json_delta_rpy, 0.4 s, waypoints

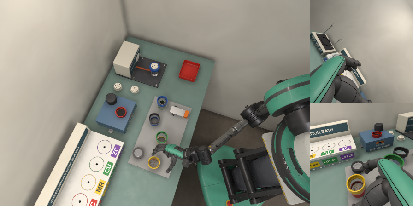R 508 -131 97, 60 31 -74, 45 -89 0, 88, tips 15 -5 124, 24 98 125, 6 99 125, -10 40 66, -21 39 60. L 461 121 453, 28 -96 -2, -95 -28 13, 96, tips 15 12 123, 21 -106 124, 4 -106 125, -13 -107 122, -28 -104 102. Camera 568 38 1199, -7 -39 -92, -98 19 0

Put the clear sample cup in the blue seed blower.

{"right": {"position": {"x": 9.4, "y": -2.1, "z": -4.0}, "rotation": {"roll": -0.2, "pitch": -0.4, "yaw": -4.4}, "thumb": {"thumb_x": 0.1, "thumb_y": 0.3, "thumb_z": 0.0}, "index": {"index_x": -0.3, "index_y": 0.8, "index_z": 0.5}, "middle": {"middle_x": 0.0, "middle_y": -0.1, "middle_z": 0.5}, "ring": {"ring_x": -0.1, "ring_y": 0.8, "ring_z": -0.4}, "little": {"little_x": -0.4, "little_y": 0.0, "little_z": -0.3}}, "left": {"position": {"x": 0.0, "y": -0.1, "z": -0.1}, "rotation": {"roll": 0.0, "pitch": 0.0, "yaw": 0.1}}}
